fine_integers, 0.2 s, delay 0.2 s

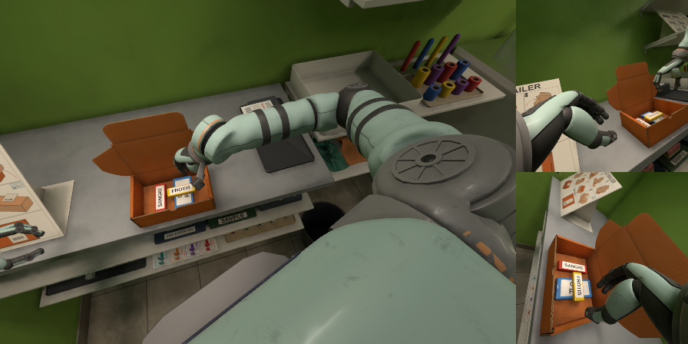R 415 -95 1020, 0 0 -100, 90 43 0, 36, tips 13 15 104, 18 64 105, 3 63 105. L 425 244 1051, 0 -71 -71, -85 37 -38, 22, tips 13 -22 105, 18 -56 105, 4 -57 105. Base. Head -35 56. Camera 52 -43 1525, 45 -32 -83, -58 -81 0
41493,-9487,102025,16744,26565,69,3581,1273,1513,10447,1786,6361,10510,344,6347,10536,42531,24369,105098,12655,-22754,9454,2202,1279,-2191,10452,1758,-5632,10521,381,-5674,10474,0,0,0,-6186,9797

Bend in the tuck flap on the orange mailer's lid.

41591,-9296,101986,16755,26563,54,3623,1265,1571,10474,1783,6372,10509,345,6368,10542,42638,24573,105008,12655,-22746,9452,2191,1272,-2203,10451,1757,-5627,10523,384,-5663,10473,694,8418,-2141,-6177,9796
